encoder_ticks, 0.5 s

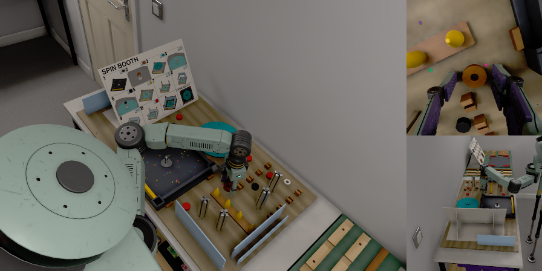R joints -65 100 80 112 77 95 155, 672 60 33, 0 1 -100, 41 91 1, 55. Torso joints 610. Base. Camera 108 -318 1023, 48 47 -74, 77 -63 9
1312,3187,2960,3320,2928,3133,3817,55,610,0,0,2048

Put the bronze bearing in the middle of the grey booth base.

1312,3185,2963,3321,2931,3131,3817,26,610,0,0,2048
